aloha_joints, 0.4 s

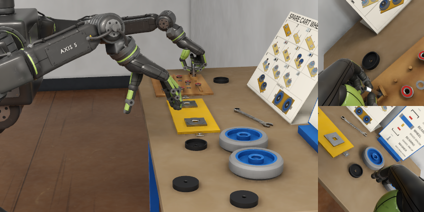R joints 109 89 -91 117 89 -71 15, 418 -375 128, 0 -1 -100, 97 25 0, 96, tips 15 -12 123, 21 106 124, 4 106 125, -13 107 122, -28 104 102. L joints 74 50 -65 74 68 -63 15, 634 334 24, 0 0 -100, -99 13 0, 0, tips 17 -35 106, 19 -54 107, 6 -43 73, -10 -40 65, -21 -39 59. Torso joints 332. Base. Camera 336 -1546 508, 8 95 -31, 100 -9 -2
[1.293, 0.866, -1.142, 1.291, 1.178, -1.096, 0.264, 0.00, 0.017, -0.035, 0.106, 0.019, -0.054, 0.107, 0.006, -0.043, 0.073, -0.010, -0.040, 0.065, -0.021, -0.039, 0.059, 1.905, 1.548, -1.585, 2.043, 1.556, -1.232, 0.262, 1.00, 0.015, -0.012, 0.123, 0.021, 0.106, 0.124, 0.004, 0.106, 0.125, -0.013, 0.107, 0.122, -0.028, 0.104, 0.102, 0.332, 0.000, 0.000, 0.000]

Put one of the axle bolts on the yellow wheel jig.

[1.314, 0.866, -1.133, 1.292, 1.186, -1.123, 0.258, 0.00, 0.018, -0.040, 0.104, 0.020, -0.049, 0.105, 0.007, -0.043, 0.069, -0.010, -0.040, 0.061, -0.020, -0.040, 0.054, 1.906, 1.548, -1.585, 2.044, 1.556, -1.232, 0.262, 1.00, 0.015, -0.012, 0.123, 0.021, 0.106, 0.124, 0.004, 0.106, 0.125, -0.013, 0.107, 0.122, -0.028, 0.104, 0.102, 0.332, 0.000, 0.000, 0.000]
